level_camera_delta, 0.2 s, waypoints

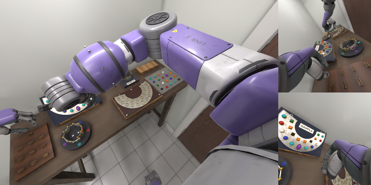R -195 404 267, 14 99 3, -21 0 98, 0, tips 18 36 106, 19 54 107, 7 44 65, -11 42 58. L -455 433 164, 12 98 16, -60 20 -78, 16, tips 15 -31 124, 24 -61 125, 6 -62 125, -10 -40 66. Base. Head -34 52. Camera 507, 0 79 62, 100 0 0

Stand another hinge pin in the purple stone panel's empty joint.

R462501441500492500500t500503499i500498499m500500500r500500500 L500499500500500500501t500500500i500499500m500500500r500500500
